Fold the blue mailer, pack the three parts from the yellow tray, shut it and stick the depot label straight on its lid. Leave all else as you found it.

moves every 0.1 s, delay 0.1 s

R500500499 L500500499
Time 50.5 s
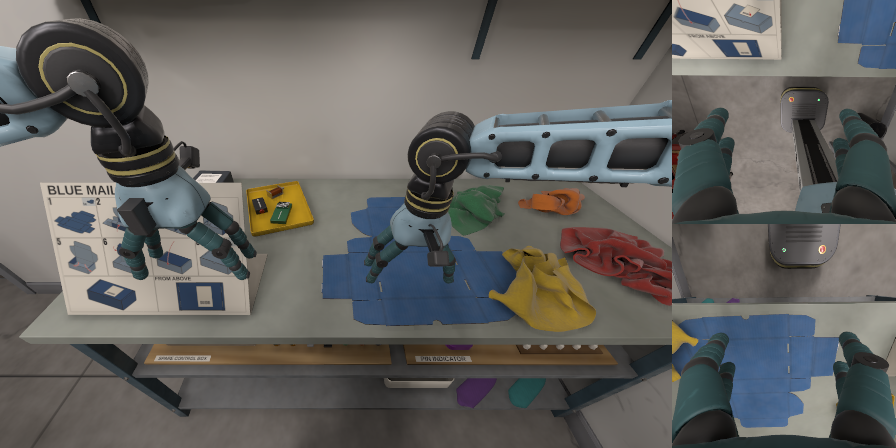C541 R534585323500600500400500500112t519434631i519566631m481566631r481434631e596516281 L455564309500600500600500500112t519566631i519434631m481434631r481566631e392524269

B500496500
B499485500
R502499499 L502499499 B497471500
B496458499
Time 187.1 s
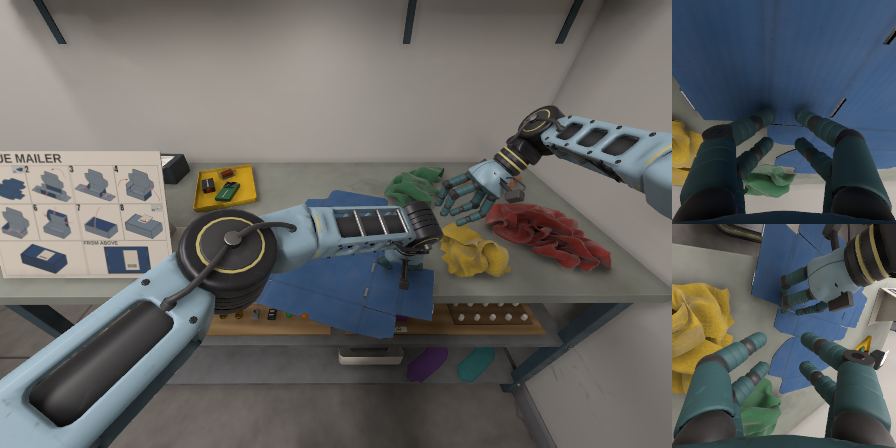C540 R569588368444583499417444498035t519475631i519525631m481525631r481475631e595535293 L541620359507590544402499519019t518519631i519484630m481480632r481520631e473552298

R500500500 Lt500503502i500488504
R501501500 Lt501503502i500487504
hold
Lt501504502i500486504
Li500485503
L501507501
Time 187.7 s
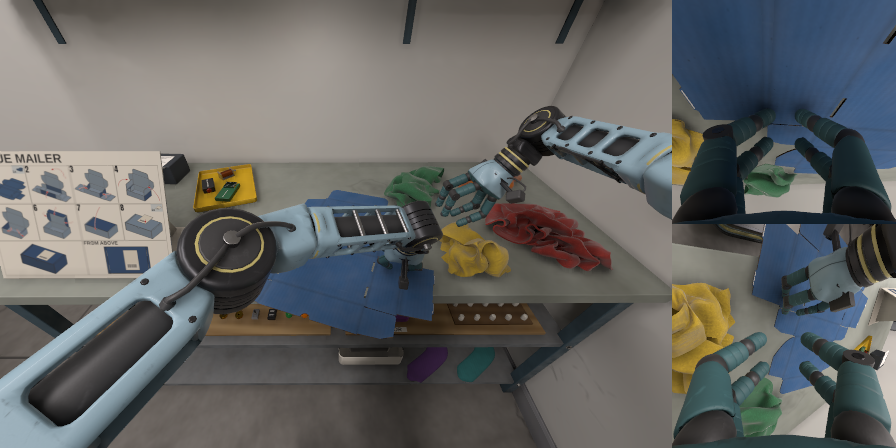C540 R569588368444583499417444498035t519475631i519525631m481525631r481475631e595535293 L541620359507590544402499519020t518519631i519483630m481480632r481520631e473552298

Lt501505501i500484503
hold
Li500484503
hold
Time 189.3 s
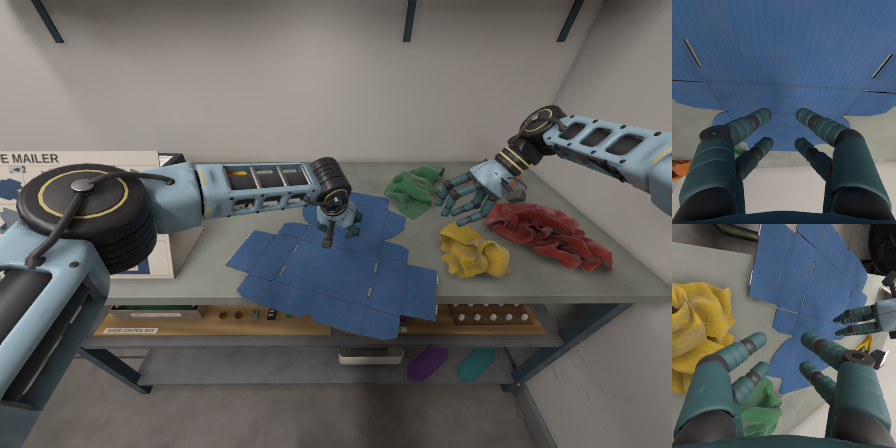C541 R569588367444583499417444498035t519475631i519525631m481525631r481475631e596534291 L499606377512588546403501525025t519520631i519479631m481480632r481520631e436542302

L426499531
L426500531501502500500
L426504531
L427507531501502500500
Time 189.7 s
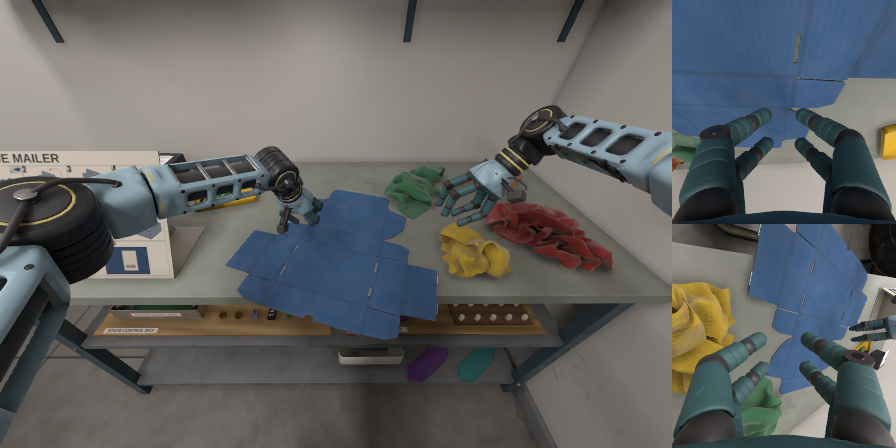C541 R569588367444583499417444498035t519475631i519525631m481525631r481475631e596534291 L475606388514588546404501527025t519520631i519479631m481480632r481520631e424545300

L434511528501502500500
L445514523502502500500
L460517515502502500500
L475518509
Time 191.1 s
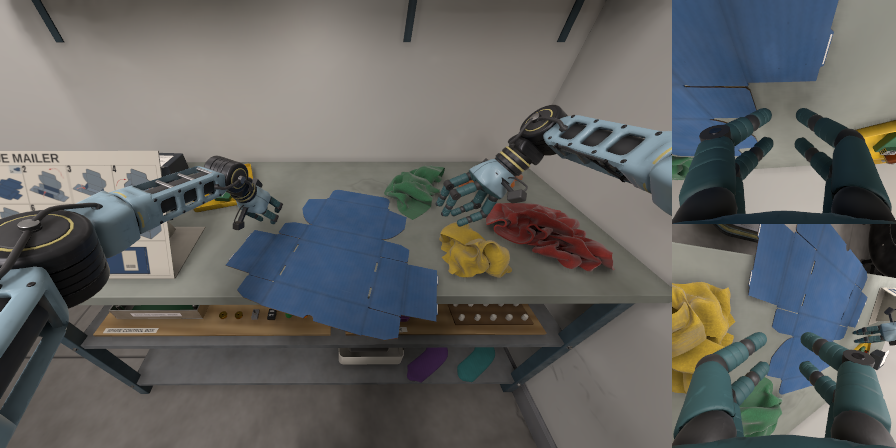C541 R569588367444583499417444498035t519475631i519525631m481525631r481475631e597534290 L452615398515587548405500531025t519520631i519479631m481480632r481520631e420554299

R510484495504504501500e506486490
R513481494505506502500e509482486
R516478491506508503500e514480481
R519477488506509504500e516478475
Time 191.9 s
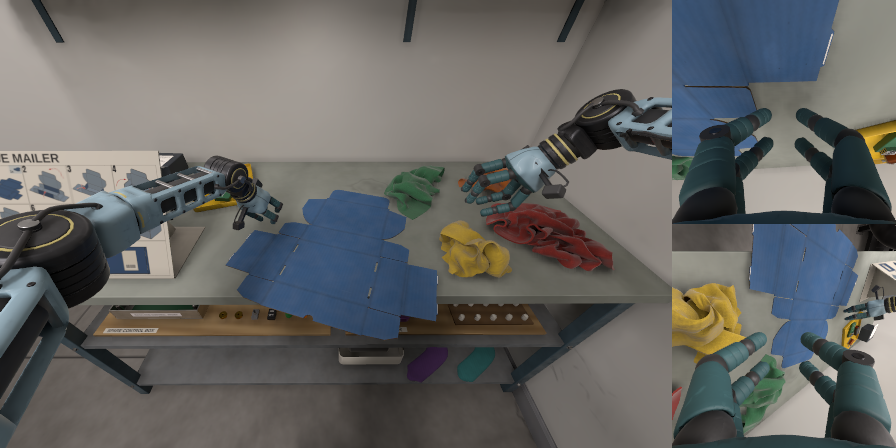C541 R580575362440577520422437507035t519475631i519525631m481525631r481475631e608520272 L452615398515587548405500531025t519520631i519479631m481480632r481520631e420554299

R533485468503520515500e527493449
R540489465502522517500e529502445
R548495463500523518500e532516444
R552505461497522519500e533531446
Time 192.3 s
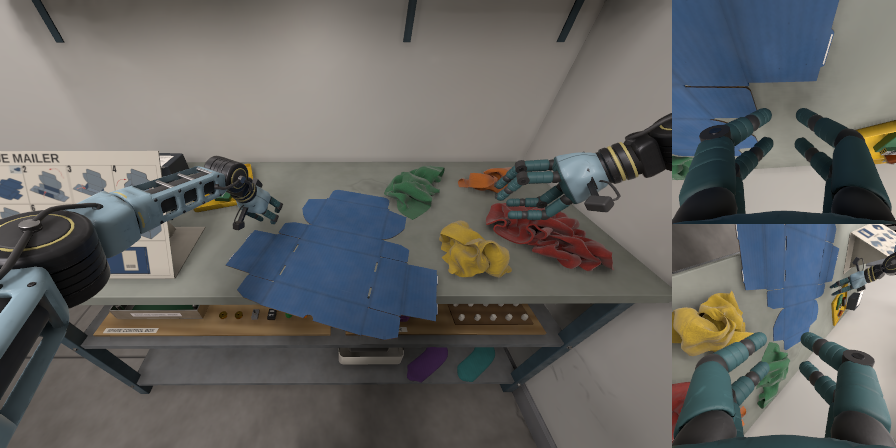C541 R591570352434565539438424521035t519475631i519525631m481525631r481475631e618519253 L452615398515587548405500531025t519520631i519479631m481480632r481520631e420554300

R551518462493519520500e532546453
R540532465490515521500e529559464
R521545473487509522500e523569478
R495554482485502521500e517576495
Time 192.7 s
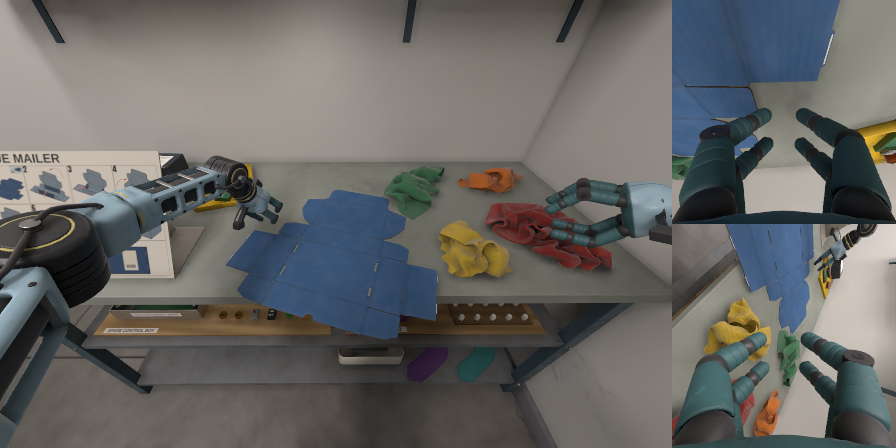C541 R608576341430551550464415538035t519475631i519525631m481525631r481475631e627536239 L452615398515587548405500531025t519520631i519479631m481480632r481520631e420554300

R468556494483495519500
R442551505482489516500e500572529
R421543512483483511500e491563544
R406530517484478505500e482551557
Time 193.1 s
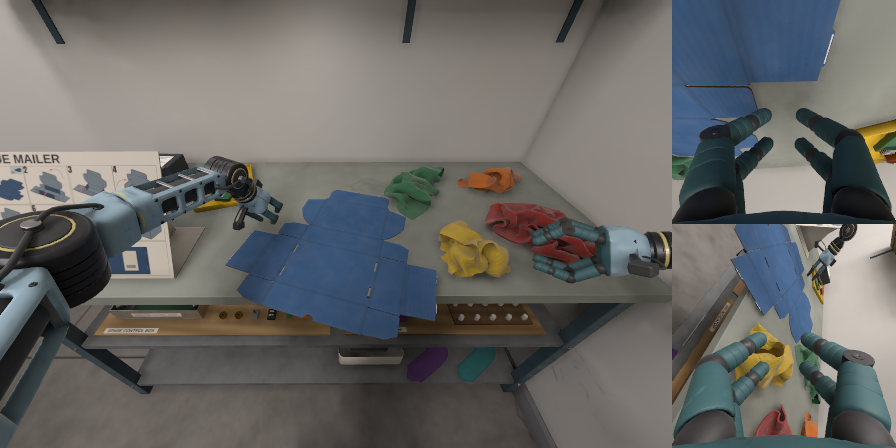C541 R597594339417543537481417553035t519475631i519525631m481525631r481475631e629560245 L452615398515587548405500531025t519520631i519479631m481480632r481520631e420554300

R397518517486475498500e475535568
R395507516489473490500e468518573
R399498512492474483500e464501572
R407492509495475477500e459486570
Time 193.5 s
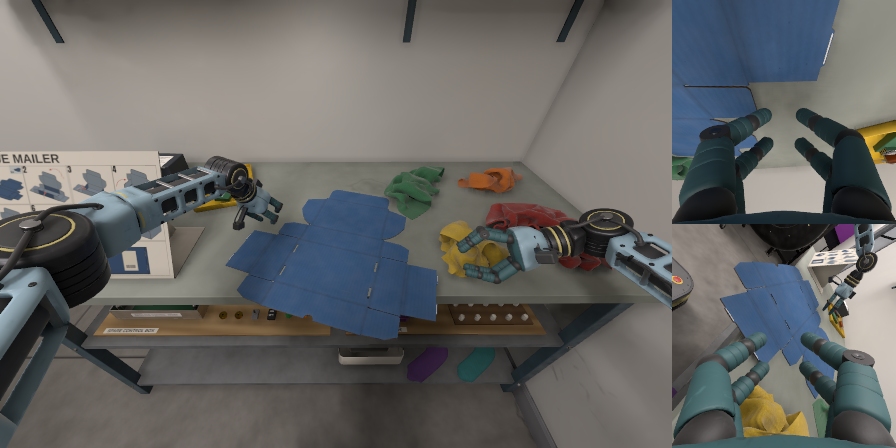C541 R564601343412548504463427557035t519475631i519525631m481525631r481475631e620569268 L452615398515587548405500531025t519520631i519479631m481480632r481520631e420554300

R418487506499478471500e456473565
R431484505503481467500e454464557
R445482505507485465500e455457547
R458480506510489464500e454453539
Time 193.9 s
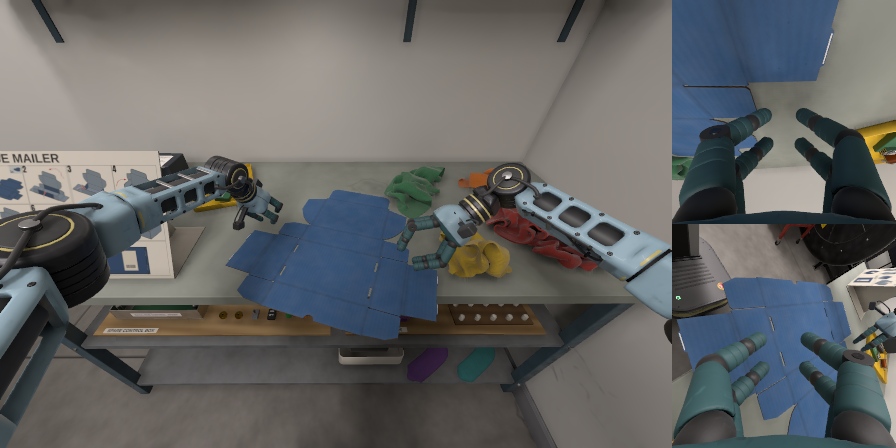C541 R538598345434573483429446545035t519475631i519525631m481525631r481475631e606559287 L452615398515587548405500531025t519520631i519479631m481480632r481520631e420554299

R469479508512492465500e456451529
R479477509514495467500e459452521
R486477511515498469500e461454514
R492476511515500472500e466460508
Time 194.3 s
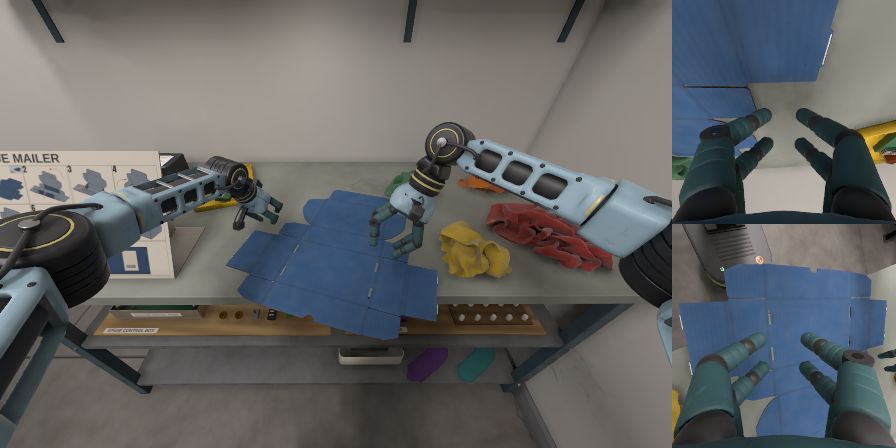C541 R528592348469595489409474531035t519475631i519525631m481525631r481475631e592543295 L452615398515587548405500531025t519520631i519479631m481480632r481520631e420554299

R496477510514501476500e470467505
R499479509512501481500e475472502
R500483507510501485500
R501487504507501490500
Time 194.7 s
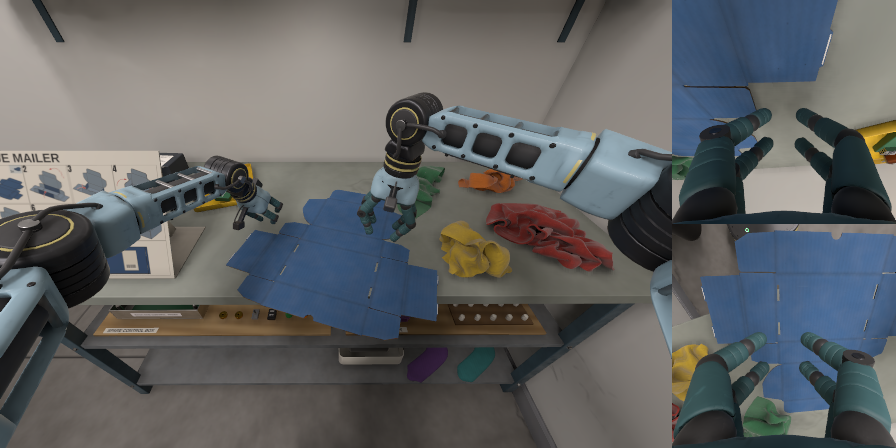C541 R527585353496600505405495530035t519475631i519525631m481525631r481475631e584532296 L452615398515587548405500531025t519520631i519479631m481480632r481520631e420554299

R501492502505501494500
hold
hold
hold
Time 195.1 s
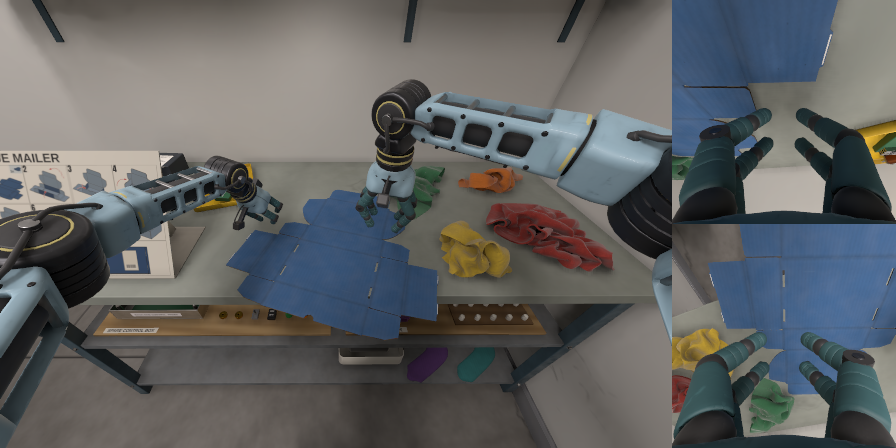C541 R528582354503599510405500531035t519475631i519525631m481525631r481475631e582530296 L452615398515587548405500531025t519520631i519479631m481480632r481520631e420554299

hold
hold
R501499498
R501499497
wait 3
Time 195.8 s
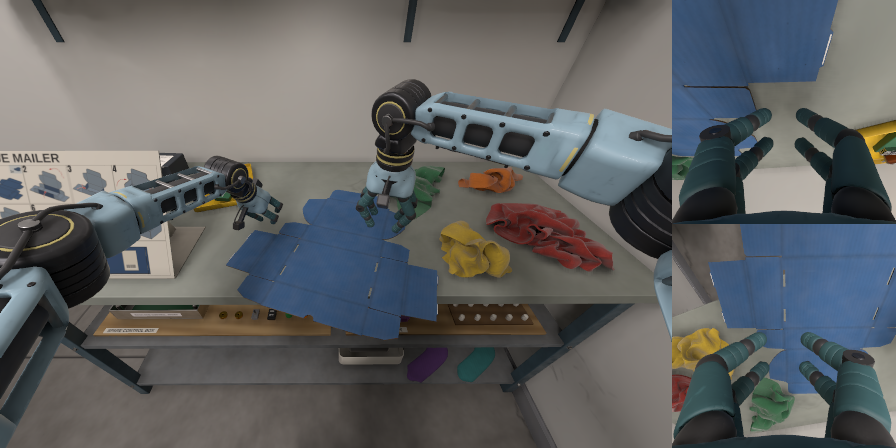C541 R528582353503599510405500531035t519475631i519525631m481525631r481475631e583530296 L452615398515587548405500531025t519520631i519479631m481480632r481520631e420554299

R489515509499500500500t500504500i500496500m500495500r500505500
R479532519497500501500
R471547526496500501500t500505500i500496500
R470554527496500501500t500503499i500496499m500495499r500505499
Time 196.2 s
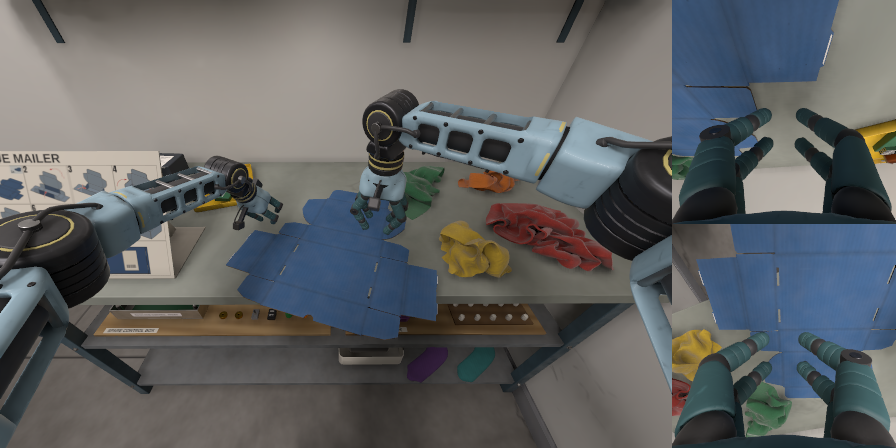C541 R523590359503600507405500531027t519478631i519522631m481521631r481479631e575535300 L452615398515587548405500531025t519520631i519479631m481480632r481520631e420554300

R473558523496499501500t500510497i500485496m500485495r500515495
R477559519496499502500t500503499i500495499m500494498r500506498 L501499498
R484553513497499502500t500507498i500489496m500489496r500511496 L502502495500499500500
R490545508498500502500t500495502i500507502m500508502r500492502 L504506493
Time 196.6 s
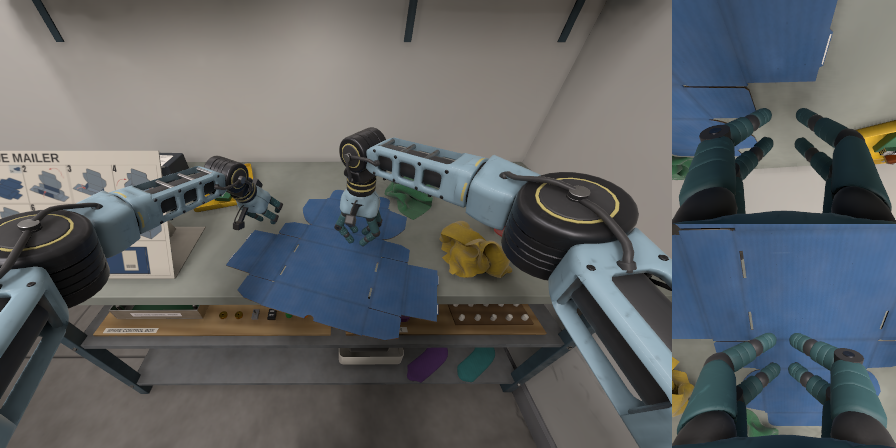C541 R515609366501600501405501530012t519485629i519513629m481512628r481489628e560547303 L453615398515587548405500531025t519520631i519479631m481480632r481520631e420554299

R495534503499500501500m500508503r500491503 L503509493
R498525501499500501500i500508503 L502511494500499500500
R500519499 L500511495
R501515499 L500510495
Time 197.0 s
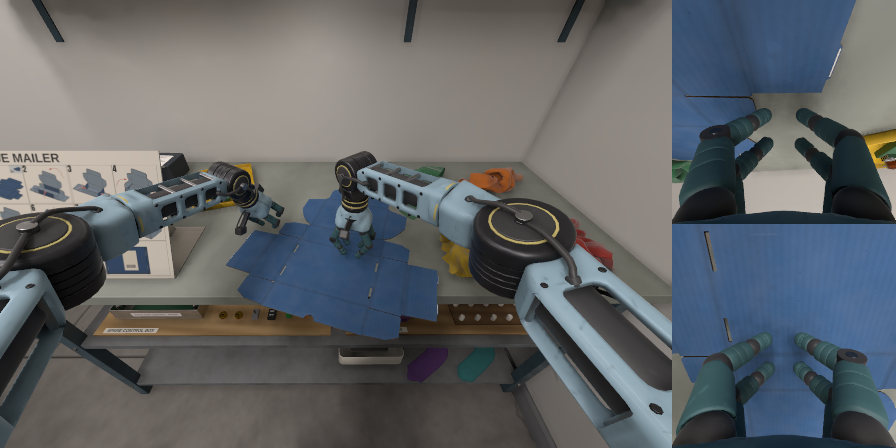C541 R513619367500600499405500530023t519480631i519519631m481519631r481481631e555554303 L453619396515587548404500530025t519520631i519479631m481480632r481520631e419555299

R501512498 L499507494
R501509498 L499503492e496497499
R501505498500499500500 L498501489499499500500
R501503497500497500500 L497501487498498500500
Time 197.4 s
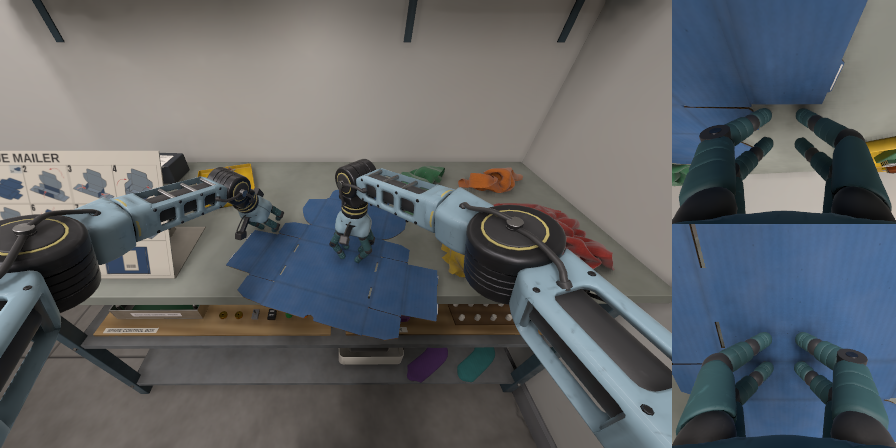C541 R513621367500600500404500530024t519480631i519520631m481520631r481480631e554555303 L453620394514587548404500529024t519520631i519480631m481480632r481520631e417554299

R500503495500495500500 L495501485496495501500
R500503493500494500500m500501500 L494501481495494501500
R499503492500492500500t499500500 L492502476493491502500
R499503491499490500500 L491502471491490502500
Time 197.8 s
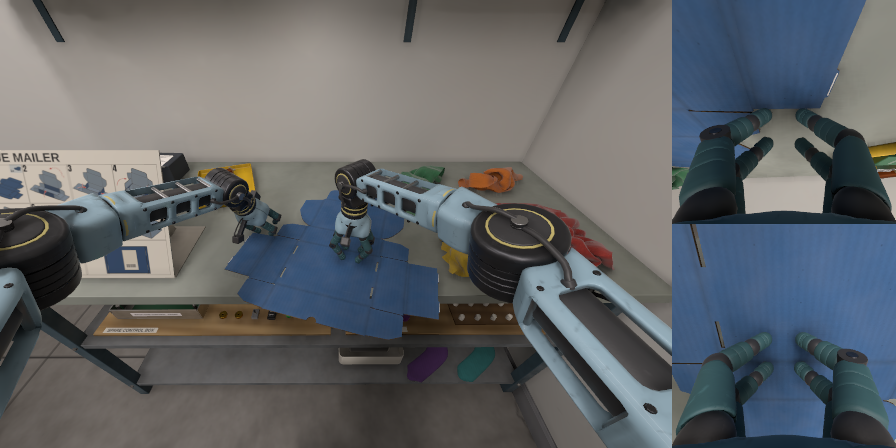C541 R513621366500600500403500524023t519480631i519520631m481520631r481480631e556554304 L450620389511589545403500523024t519520631i519480631m481480632r481520631e414551297

R498503490499489500500 L491502468490489502500i500501500
R498503490500488500500 L491502467490489502500t500501499
R498503490500488500500i500501501 L492502466490489501500
R498503490500489500500m500501501 L492502467490489501500
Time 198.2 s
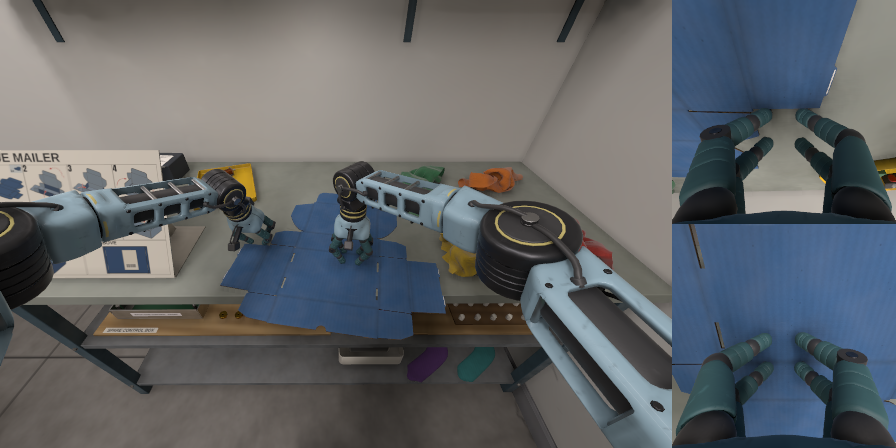C541 R512621363500600500401500511023t518480631i519519631m481520631r481480631e559554304 L448620379504593536401500511024t519520630i519480631m481480632r481520631e409548294

R499503491499490500500i500502501 L494502470491490501500t500500501
R499503492499492500500t501500501 L496501475492492501500t500500501
R500503494499494500500i500503501 L497501481494494501500
R500503495500496500500 L498501487496496500500
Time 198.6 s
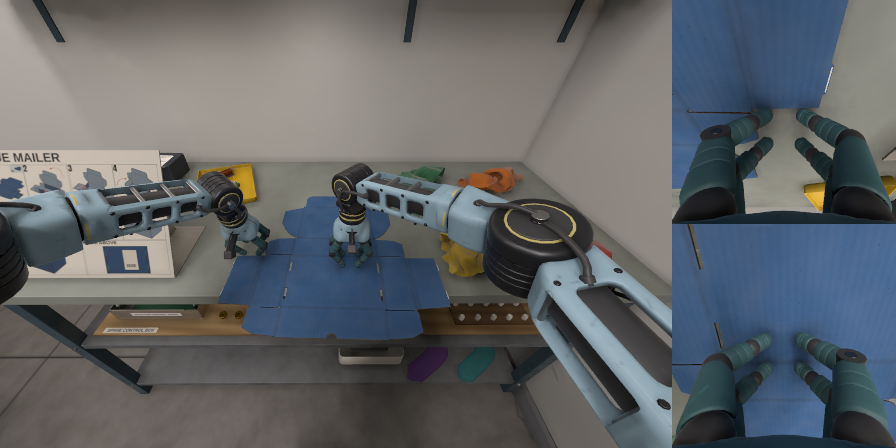C541 R511621361500600500400500501023t518480631i519519631m481519631r481480631e560553304 L446621370500596528400500500024t518520631i519480631m481480632r481520631e406546292

Rt500499500
hold
Ri500503501 Li500499500
hold
Rm500502501
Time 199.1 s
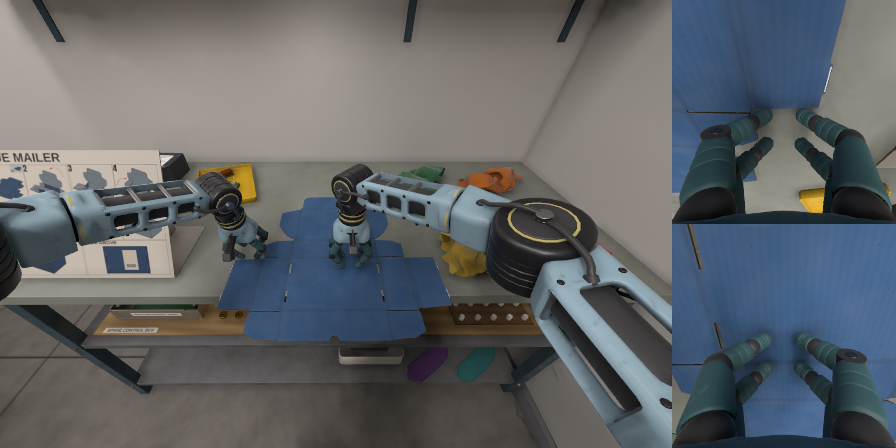C541 R511621361500600500400500499023t519480631i519519631m481519631r481480631e561553304 L445621368500596526400500498024t518520631i519480631m481480632r481520631e406546292

Rr500501500
R501501498 L501497499i500499501
R501496498i500504501 L501491499
R501494500 L502483500497501493500
R501494503500499500500m500502500 L505476501492502481500
R501497503i500499500m500500499 L510476502488504469500i500501500
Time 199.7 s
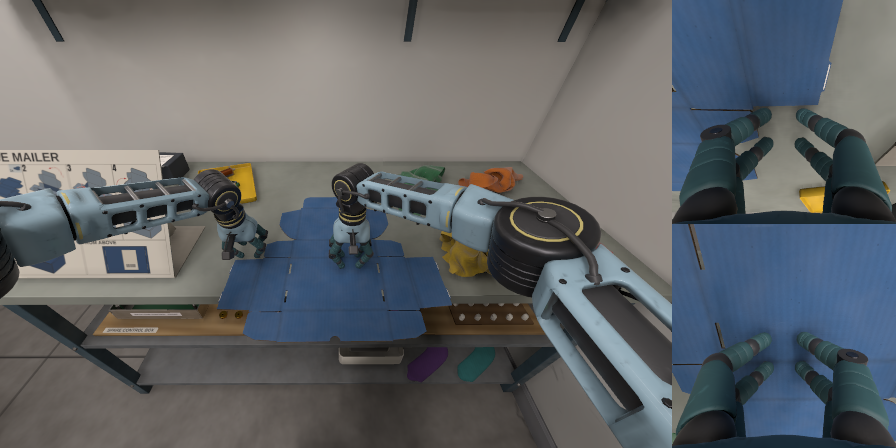C541 R511620361500600500400500499027t519479631i519522632m481521632r481480631e561552303 L446618368503597524400504499025t518520631i519479632m481480632r481520631e405545291

R501502502i500498499 L515482504486505462500i500501499
R501507501 L516491505487505462500
R501509500m500499500 L514500504489504467500
R502507499i500499500 L510506502492503474500
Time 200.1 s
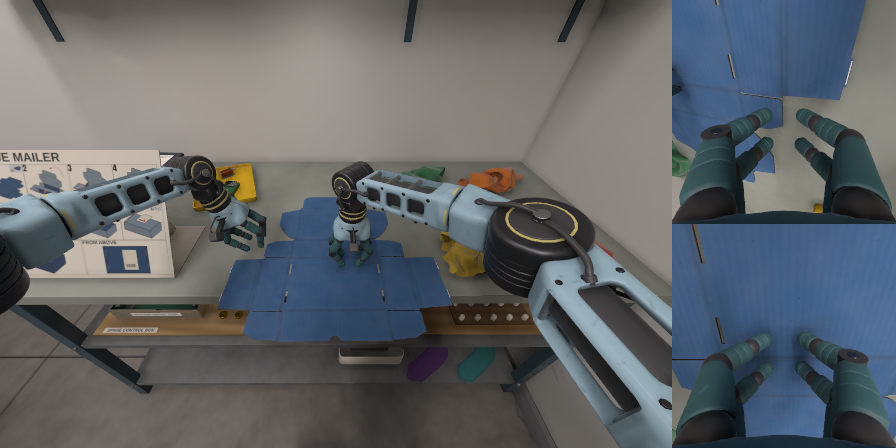C541 R512621362500600500400500498025t519479631i519521631m481521631r481480631e560553303 L451612369542590508409542500024t518520631i519480631m481480632r481520631e406553292

Rt500501500r500499500 L506509501495502481500
L503509500497501488500
hold
Ri500499500 L501502500499500497500
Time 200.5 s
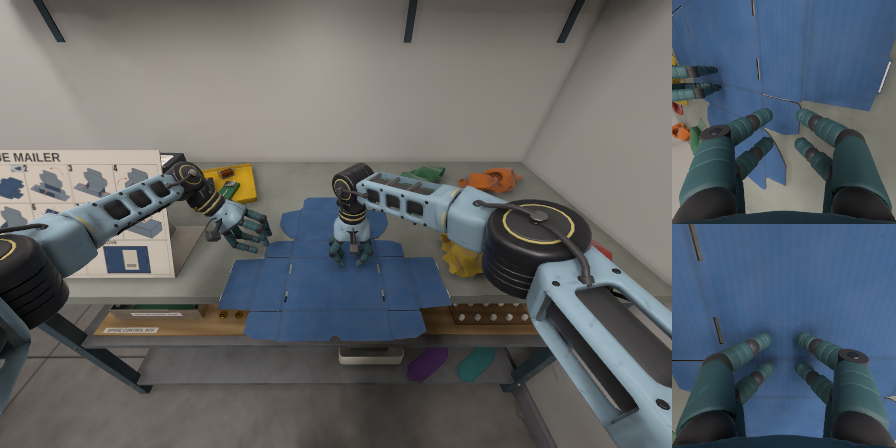C541 R512621362500600500400500498025t519480631i519521631m481520631r481480631e560553304 L453615370561579502421561499024t518520631i519480631m481480632r481520631e409559294

hold
hold
L501500499
Ri500498500m500499500
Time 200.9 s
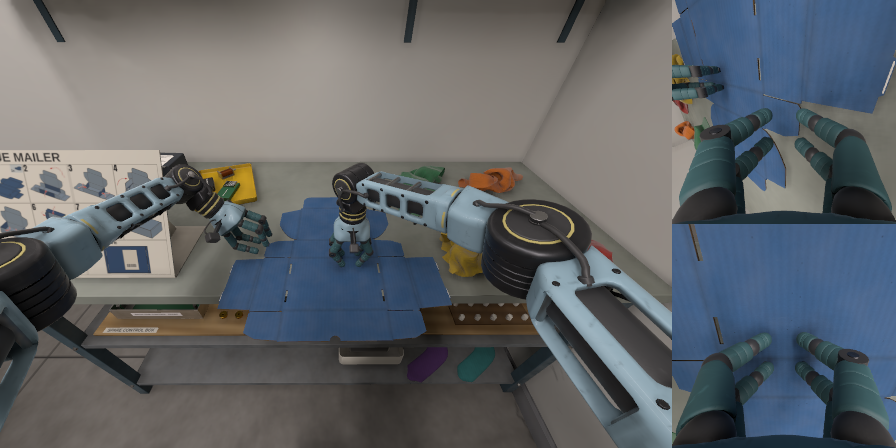C541 R512621362500600500400500498025t519480631i519521631m481521631r481480631e560553304 L453615370562578501422562499024t518520631i519480631m481480632r481520631e409560294

hold
L502502499500500501500
L503507499
L504511500
Rr500499500 L505512500
Rm500498500 L507510500
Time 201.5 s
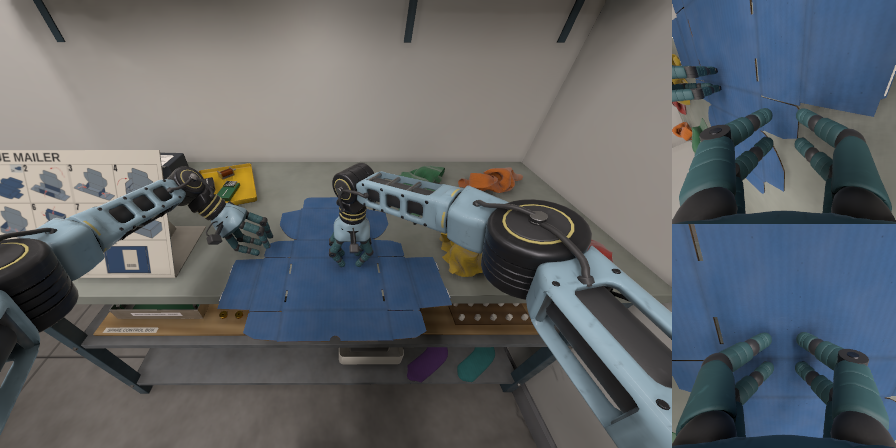C541 R512621362500600500400500498025t519480631i519521631m481521631r481480631e560553304 L454618370562579501421562499024t518520631i519480631m481480632r481520631e410561295

Ri500497500 L509505500
L510502499
L509499499
Rt500502500 L507497499
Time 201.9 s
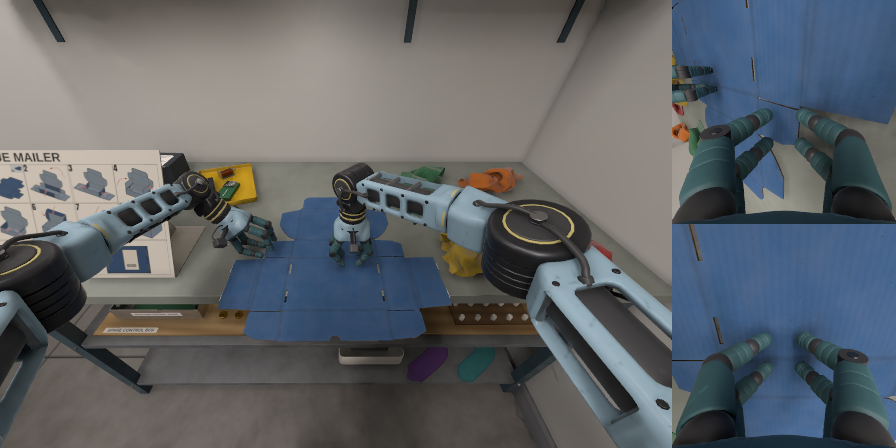C541 R512621362500600500400500498025t519479631i519521631m481520631r481480631e560553304 L456620370562579501421562499024t519520631i519480631m481480632r481520631e411562295

L505495499
L504493499
L504490499t500498499r500498500
L504487499t500497499
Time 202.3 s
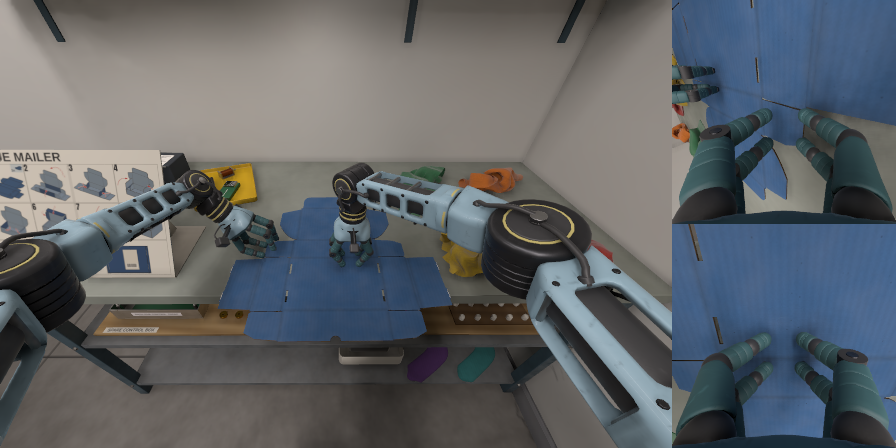C541 R512621362500600500400500498025t519479631i519520631m481520631r481480631e560553304 L457618370561579501421561499026t518522632i519480631m481480632r481522631e411561295

L506484499t500496499r500497500
Ri500497500 L508480499500500498500
L511477500500500496500t500496499r500496500
Rt500503500 L515476500500500494500t500495499
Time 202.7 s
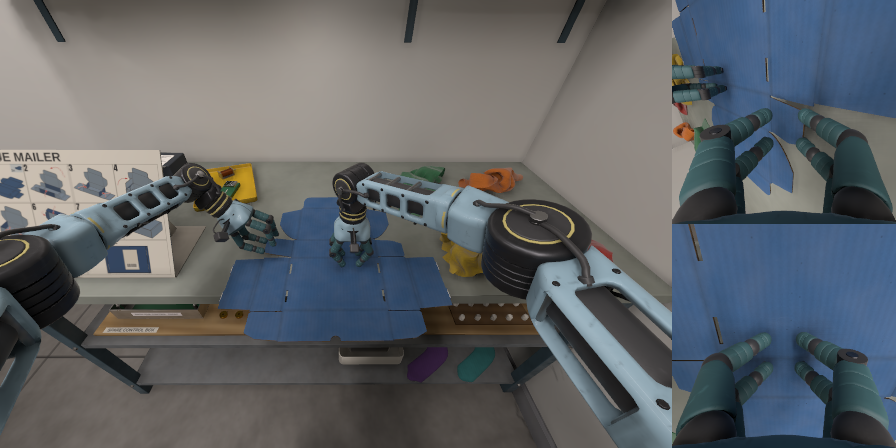C541 R512621362500600500400500498024t519479631i519520631m481520631r481480631e560553304 L458613370562579501421562498026t518522631i519480631m481480632r481522631e410558295

L519477500500500492500
R501506499 L523480499500501492500
L528482499500501491500r500498500
Ri500498500 L532487500500500492500
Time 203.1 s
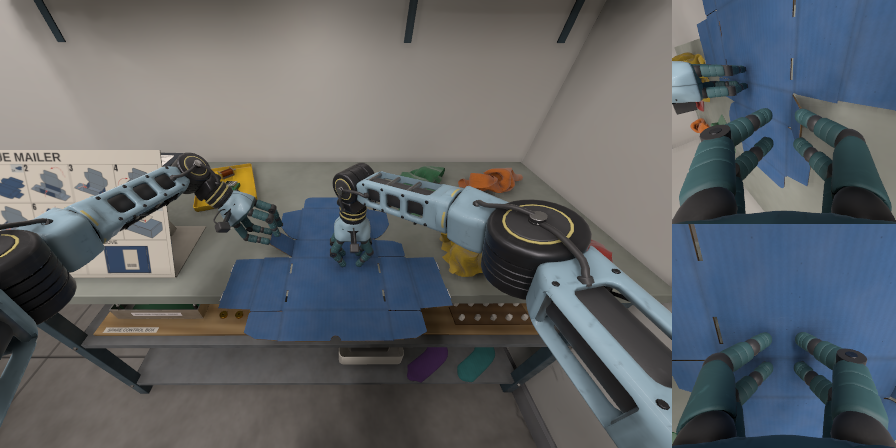C540 R512621363500600500400500498023t519480631i519519631m481519631r481480631e560554304 L463605371567574502426567499021t518517630i519480631m481480632r481518631e411557295

Rm500501500 L534492500500500492500t500501500
L534499500500500493500t500502501r500503501
Ri500498500 L533508500t500503501r500504501
L531515500t500504501r500505501
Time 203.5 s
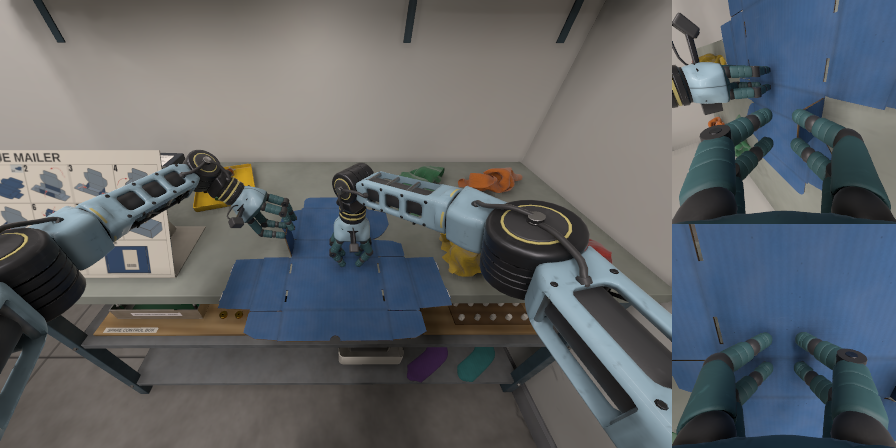C540 R512621363500600500400500498023t519480631i519520631m481519631r481480631e559554304 L474602371573568502432573499019t518515630i519480631m481480632r481515630e413559297

Ri500498500 L530521500t500507502r500507501
L527525500t500509503r500510502
Rt500501499 L526524500t500507502
L521522500t500504501r500502500
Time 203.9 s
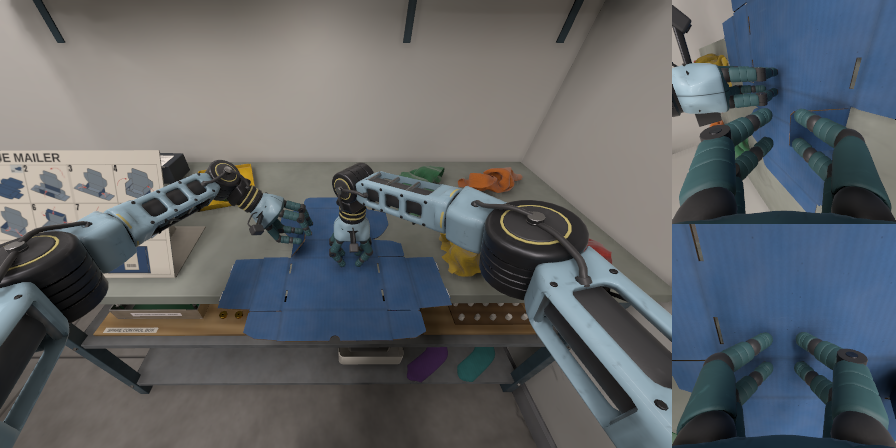C540 R512621362500600499400500498023t519481631i519520631m481519631r481479631e559554304 L483609371574567501433574499024t518520631i519480631m481480632r481520631e418562299

Rr500501500 L516521499r500499500
Rt500499500i500499500 L511517499
Rm500502500 L507514500t501500500
Rm500502501 L500502500
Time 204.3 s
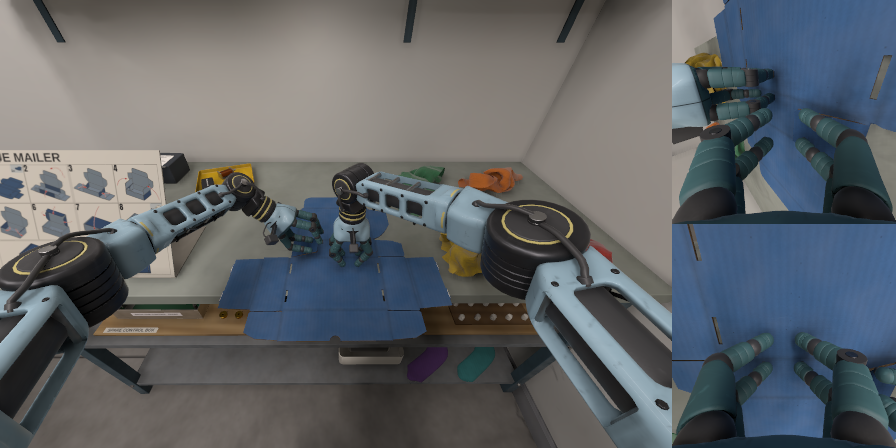C540 R511621362500600500400500498022t519481630i519519631m481519631r481479631e560554304 L488615371574567501433574499027t518523632i519480631m481480632r481521631e421565299

L491485500t500499499
Ri500500501m500502501r500502501 L477472499t500499499e483484495
Rr500503501 L460468499e477482493
L450476492t500499500
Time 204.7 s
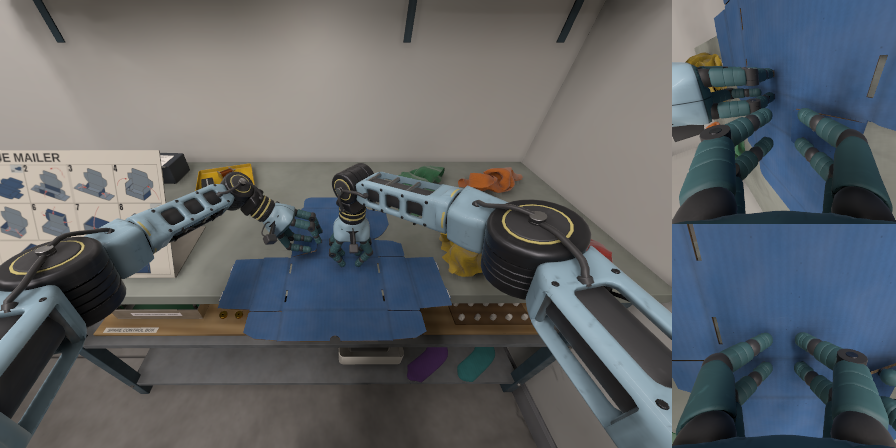C540 R511622362500600500400500498023t519481630i519519631m481520631r481479631e560554304 L484611371574567502433574499025t519521631i519480631m481480632r481520631e416561298

L448487481
L453497467
L461501456
L469504447
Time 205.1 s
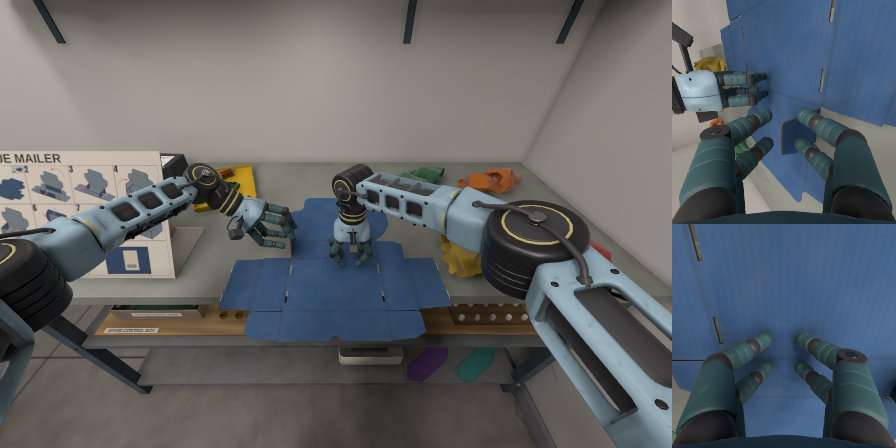C540 R512622363500600500400500498023t519481631i519520631m481520631r481479631e560554304 L468607364574567502433574499024t519521631i519480631m481480632r481520631e401559289

L476504442
L480506440
Ri500501500r500503499 L482507439
R501506499 L485509439
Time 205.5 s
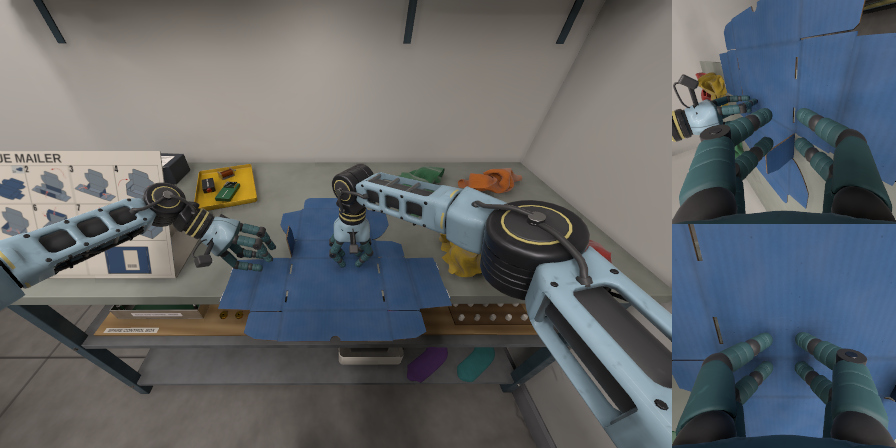C540 R512622363500600500400500498023t519481631i519519631m481520631r481479632e560554304 L459608346574567503433574499024t519521631i519480631m481480632r481520631e387559273

L487511439
L489517440
Rr500503500 L492524443
L495524455
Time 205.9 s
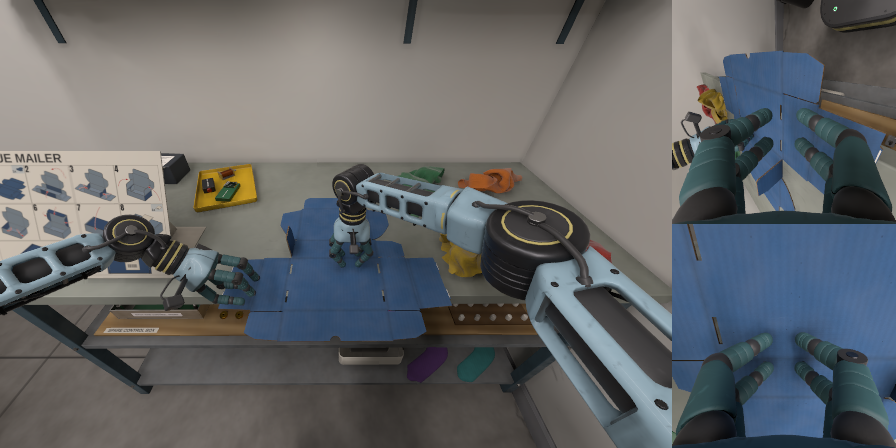C540 R512622363500600500400500498023t519481631i519519631m481520631r481480631e560554304 L454612326574567503433574499024t519521631i519480631m481480632r481520631e379558257

Rt500499501 L498516472
hold
Ri500502501
hold
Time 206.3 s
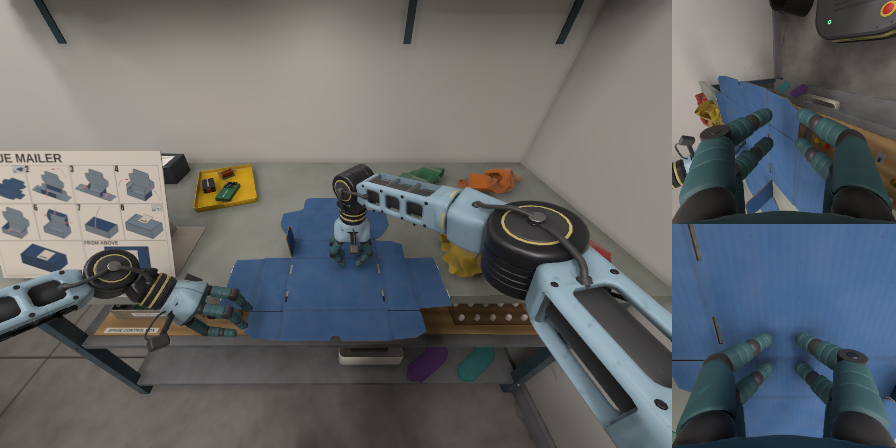C540 R512622363500600500400500498023t519481631i519520631m481520631r481480631e560554304 L453617317574567502433574499024t519521631i519480631m481480632r481520631e377558252

Rr500502500
hold
Rt500498500
L501500501
L501501501
hold
Rt500499501r500501500
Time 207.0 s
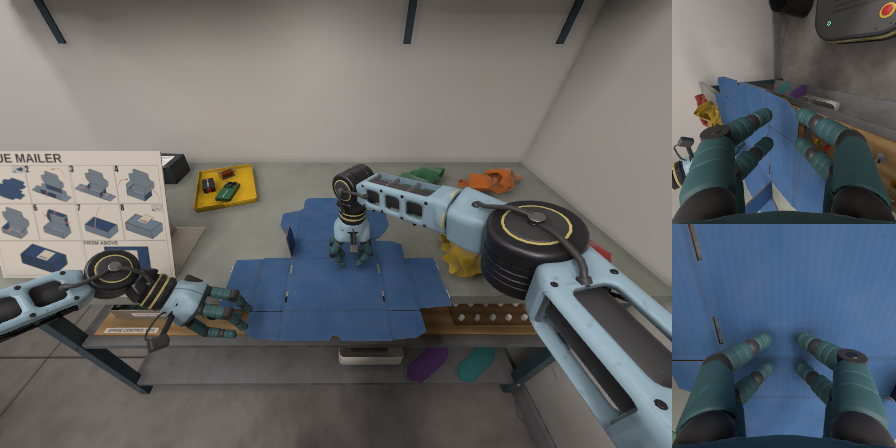C540 R512622363500600500400500498024t519480631i519520631m481520631r481480631e560554304 L453618317574567502433574499024t519521631i519480631m481480632r481520631e377559252

L501500501
hold
hold
Ri500502502 L503512500
L506522500
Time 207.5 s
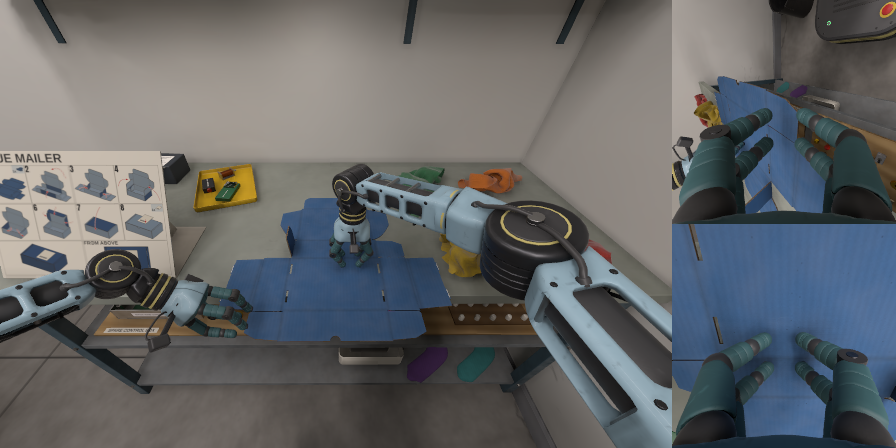C540 R512622363500600500400500498024t519480631i519520631m481520631r481481631e560554304 L454619317574567502433574499024t519521631i519480631m481480632r481520631e377559253

L514521500
Ri500503501r500499500 L521511500
L521496500
L516485500500500500500
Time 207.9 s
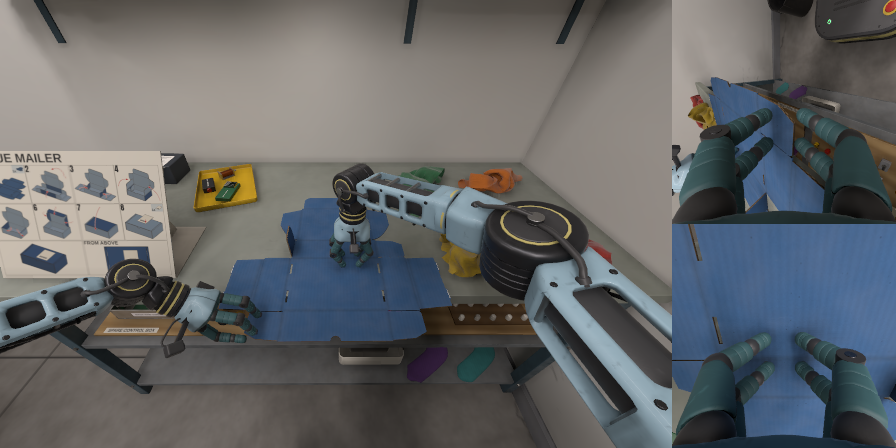C540 R512622363500600500400500498024t519479631i519519631m481520631r481481631e560554304 L459623317574567501433574499024t519521631i519480631m481480632r481520631e379561256

L512476500
L512471500
Rt501500500i500504501 L517470500r500499500
Rt501500500 L521470500e501492507
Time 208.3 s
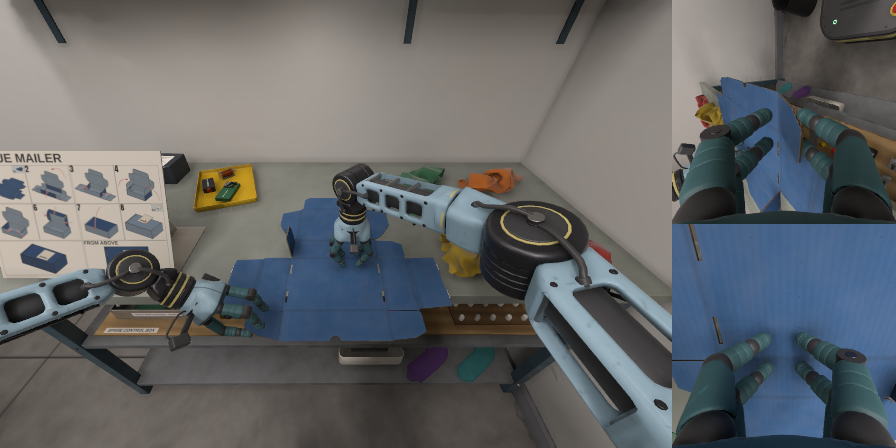C540 R512622363500600500400500498024t519479631i519519631m481520631r481480631e560554304 L463615317574567502433574499025t519521631i519480631m481480632r481521631e379559257

Rt500501500 L528474500t499499500
Rm500500501 L533478500
L538486500r500498500
Ri500504501 L540494500t500498500
